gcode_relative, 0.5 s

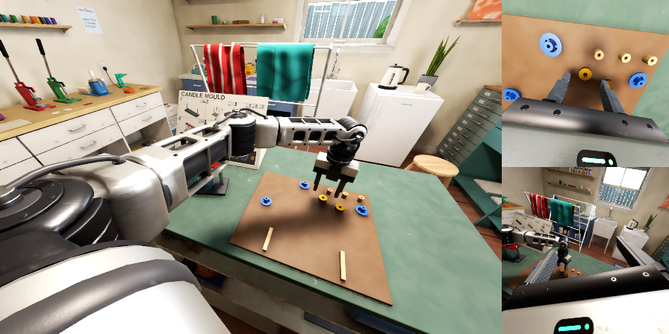R 394 -162 457, 74 66 -7, 63 -66 40, 110. L 566 131 61, 0 0 -100, 22 -97 0, 55. Base. Head 41 38. Camera 105 57 460, 60 52 -61, 66 -75 0

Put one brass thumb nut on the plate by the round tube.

T2 G91 G1 X0.2 Y-0.9 Z-3.8 A0.0 B0.1 C0.5 S55.3
